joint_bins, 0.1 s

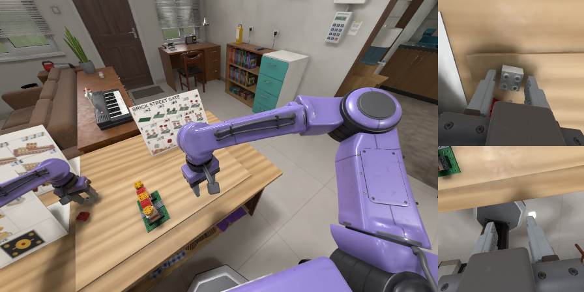R joints 122 28 74 116 -36 -94 87, 380 -34 241, 0 0 -100, 37 -93 0, 45. L joints 103 49 41 61 -40 -73 29, 574 478 37, -1 0 -100, 15 -99 0, 45. Torso joints 713. Base. Camera 130 -20 672, 69 -18 -70, -25 -97 0

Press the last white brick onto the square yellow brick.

128 128 128 128 128 128 128 123 127 127 128 127 129 128 127 123 128 128 128 128
